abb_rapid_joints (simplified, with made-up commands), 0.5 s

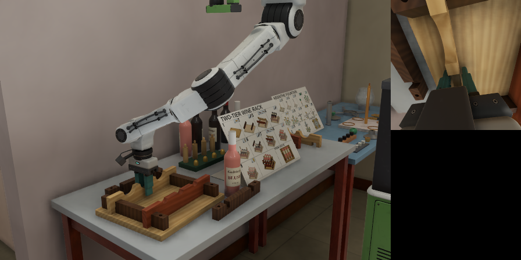R joints -93 64 111 72 -68 -64 95, 640 358 43, 0 1 -100, -100 -10 0, 30. Torso joints 600. Base. Camera -359 1171 619, 65 -71 -27, -74 -67 -3
MoveAbsJ [-92.6,63.7,110.6,71.6,-68.3,-63.9,95.2], v10, fine, tool0;
g_MoveTo 29.7;
Set_torso [600.1];
Set_base [0.0,0.0,0.0];

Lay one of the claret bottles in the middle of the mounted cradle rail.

MoveAbsJ [-94.8,69.9,109.5,80.4,-71.3,-68.5,91.5], v150, fine, tool0;
Set_base [-0.1,0.0,0.0];
